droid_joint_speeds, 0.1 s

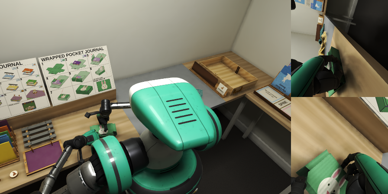R joints 71 8 -82 79 46 -84 70, 487 73 36, -31 -3 -95, 95 -1 -31, 42, tips 15 8 117, 15 86 118, 6 44 74, -10 41 66, -21 39 60. L joints 10 60 -32 116 81 -33 -86, 438 157 21, 60 -12 -79, 9 99 -8, 0, tips 32 -78 95, 28 -108 121, 5 -40 64, -10 -38 59, -22 -38 54. Torso joints 258. Base. Camera -315 336 1066, 61 -42 -67, -49 -87 10

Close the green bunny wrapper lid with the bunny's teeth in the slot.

[-0.02, 0.06, -0.12, 0.22, -0.28, 0.01, 0.22, 0.58, 0.000, 0.000, 0.000, 0.000, 0.000, 0.000, 0.000, 0.000, 0.000, 0.000, 0.000, 0.000, 0.000, 0.000, 0.000, 0.01, -0.01, 0.00, -0.02, 0.01, -0.01, -0.02, 1.00, 0.000, 0.000, 0.000, -0.003, 0.013, 0.006, 0.000, 0.000, 0.000, 0.000, 0.000, 0.000, 0.000, 0.000, 0.000, 0.000, 0.000, 0.000, 0.00]
